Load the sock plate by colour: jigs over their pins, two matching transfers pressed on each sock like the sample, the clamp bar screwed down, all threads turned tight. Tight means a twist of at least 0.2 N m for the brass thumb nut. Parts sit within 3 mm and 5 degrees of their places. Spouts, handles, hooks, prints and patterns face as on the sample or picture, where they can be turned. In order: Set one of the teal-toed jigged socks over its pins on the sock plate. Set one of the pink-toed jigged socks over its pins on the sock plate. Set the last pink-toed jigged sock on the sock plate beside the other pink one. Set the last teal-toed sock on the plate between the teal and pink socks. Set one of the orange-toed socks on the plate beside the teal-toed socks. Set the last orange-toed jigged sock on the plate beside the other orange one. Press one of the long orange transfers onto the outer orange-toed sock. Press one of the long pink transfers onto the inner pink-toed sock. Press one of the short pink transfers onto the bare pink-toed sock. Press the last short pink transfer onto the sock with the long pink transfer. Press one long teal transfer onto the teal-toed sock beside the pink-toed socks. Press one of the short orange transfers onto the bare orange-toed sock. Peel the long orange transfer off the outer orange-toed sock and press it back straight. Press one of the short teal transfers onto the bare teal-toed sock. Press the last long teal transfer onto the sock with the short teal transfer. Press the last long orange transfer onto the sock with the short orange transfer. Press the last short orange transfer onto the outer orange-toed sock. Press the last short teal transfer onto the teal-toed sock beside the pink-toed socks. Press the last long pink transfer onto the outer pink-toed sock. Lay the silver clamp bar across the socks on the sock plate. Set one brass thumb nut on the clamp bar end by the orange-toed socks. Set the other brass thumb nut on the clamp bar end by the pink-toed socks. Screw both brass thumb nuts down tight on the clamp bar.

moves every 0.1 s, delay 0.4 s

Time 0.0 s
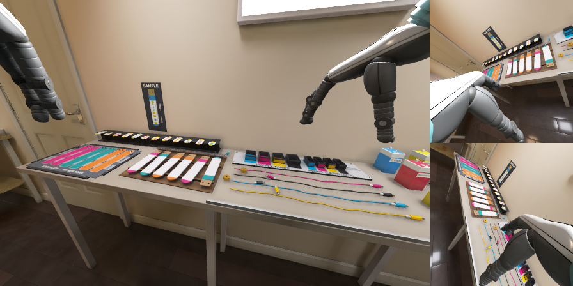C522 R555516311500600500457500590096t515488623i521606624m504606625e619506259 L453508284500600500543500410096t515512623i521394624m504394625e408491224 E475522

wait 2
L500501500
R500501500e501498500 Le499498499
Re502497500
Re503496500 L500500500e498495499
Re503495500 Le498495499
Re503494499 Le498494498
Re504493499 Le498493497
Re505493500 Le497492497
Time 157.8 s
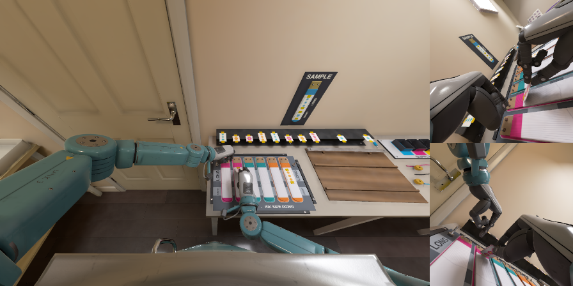C550 R528642326500564577512424564000t515538624i517550625m506544566e587608240 L519643344532593519420537452000t521456580i517452624m506456575e426571298 E500550

hold
hold
R500500501 L504501496501500498500
R499501501 L507503492503500495500
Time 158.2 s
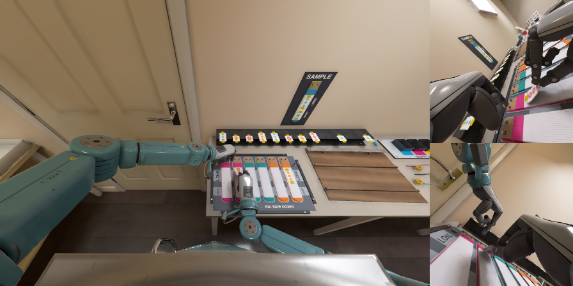C550 R528644324500564577512424564000t515538624i517550625m506544566e586609238 L519643345533593519420538453000t521456580i517452624m506456575e428572298 E500550

R499502501 L511505485505500491500
R499503500 L513507482507500488500
R500505498 L511508484507500488500
R500507497 L508509488506500491500
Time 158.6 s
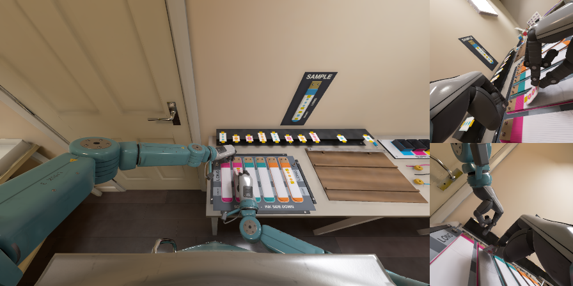C550 R528644324500564577512424564000t515538624i517550625m506544566e586609238 L521643344534592520421540454000t521456580i517452624m506456575e428573298 E500550

R500507497 L505509493504500495500
R500506497 L502508496
R500504498 L501505499500500499500
hold
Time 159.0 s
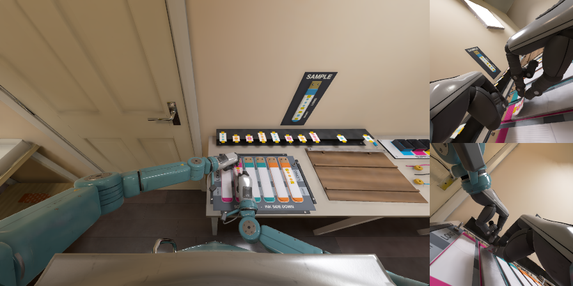C550 R528646324500564577512424564000t515538624i517550625m506544566e586609239 L526646338548583528428555458000t521456580i517452624m506456575e427591284 E500550

R500501500
L500500500
hold
hold
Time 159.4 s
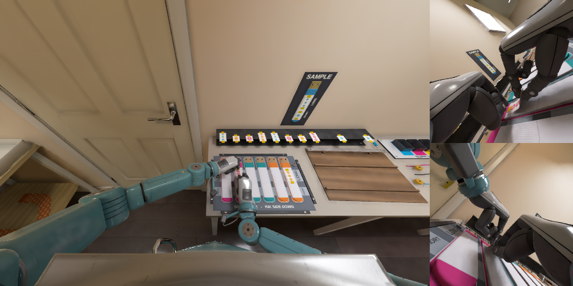C550 R528648323500564577512424564000t515538624i517550625m506544566e585609238 L527648337551581529430558460000t521456580i517452624m506456575e430598277 E500550

L500502500
L500503500
L500505500
L500507500
L499509499
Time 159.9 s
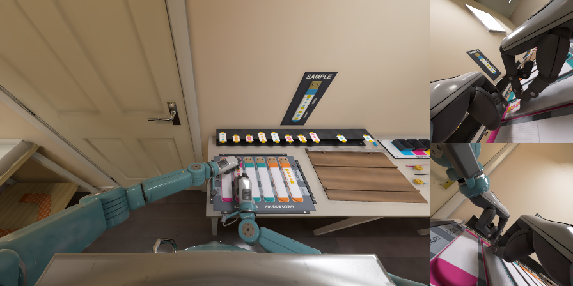C550 R528648323500564577512424564000t515538624i517550625m506544566e585609238 L527649337551581529430558460000t521456580i517452624m506456575e430598277 E500550

L497509499
L496509499
L497510499
L497509500500499501500
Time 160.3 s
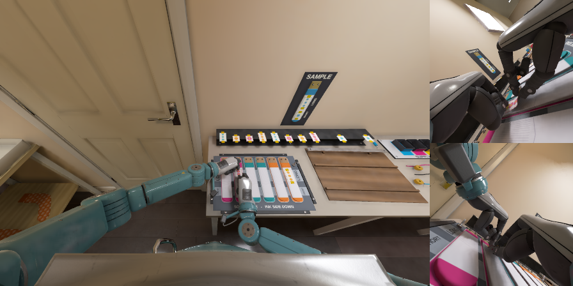C550 R528648323500564577512424564000t515538624i517550625m506544566e585609238 L527651337551581529430558459000t521456580i517452624m506456575e431599276 E500550

hold
Li501504499
Li501505499
Li501506498
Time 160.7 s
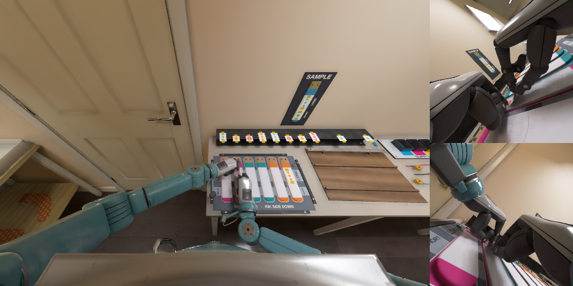C550 R528648323500564577512424564000t515538624i517550625m506544566e585609238 L526652336552580529430559460000t521456580i517449626m506456575e432600274 E500550

Rt500503500i500499500
Rt501500500i500501500 Li501505498
R500499500t500499500 Li501506498
Rt500497500i500501501
Rt500497500i500502501 Li501508498
